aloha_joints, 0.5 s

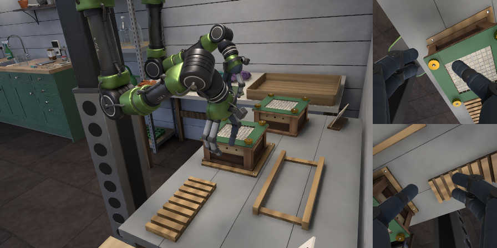R joints 22 -4 121 40 -103 115, 431 -290 199, 1 -1 -100, -55 -84 1, 44, tips 0 -31 145, 12 31 146, -12 30 147. L joints -8 -13 132 23 -85 147, 397 132 213, 0 0 -100, 69 -72 0, 45, tips 0 32 145, 12 -30 147, -12 -31 146. Torso joints 788. Base. Camera 564 -938 565, -31 86 -40, 95 30 -10
[-0.141, -0.230, 2.297, 0.406, -1.491, 2.568, 0.36, 0.000, 0.032, 0.145, 0.012, -0.030, 0.147, -0.012, -0.031, 0.146, 0.383, -0.070, 2.106, 0.696, -1.800, 2.010, 0.35, 0.000, -0.031, 0.145, 0.012, 0.031, 0.146, -0.012, 0.030, 0.147, 0.788, 0.000, 0.000, 0.000]

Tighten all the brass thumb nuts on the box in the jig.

[-0.374, -0.373, 2.192, 0.166, -1.132, 2.889, 0.36, 0.000, 0.032, 0.145, 0.012, -0.030, 0.147, -0.012, -0.031, 0.146, -0.004, 0.058, 1.941, 0.747, -1.922, 1.814, 0.35, 0.000, -0.031, 0.145, 0.012, 0.031, 0.146, -0.012, 0.030, 0.147, 0.788, 0.000, 0.000, 0.000]
